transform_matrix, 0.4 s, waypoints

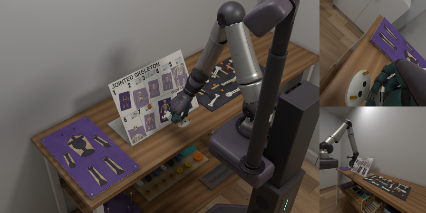R 379 93 108, 9 -1 -100, 0 100 -1, 5, tips 18 32 107, 19 59 108, 6 45 63, -10 43 56, -22 42 51. Base. Camera -564 1021 1364, 57 -49 -66, -65 -76 0
matrix: -0.996 -0.003 0.090 0.379 -0.003 1.000 -0.007 0.093 -0.090 -0.008 -0.996 0.108; gripper: 0.005; thumb: 0.018 0.032 0.107; index: 0.019 0.059 0.108; middle: 0.006 0.045 0.063; ring: -0.010 0.043 0.056; little: -0.022 0.042 0.051
base: 0.000 0.000 0.000

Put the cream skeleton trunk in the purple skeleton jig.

matrix: -0.990 -0.011 0.142 0.379 -0.011 1.000 -0.002 0.265 -0.142 -0.003 -0.990 0.107; gripper: 0.000; thumb: 0.018 0.036 0.104; index: 0.020 0.054 0.105; ring: -0.011 0.043 0.055
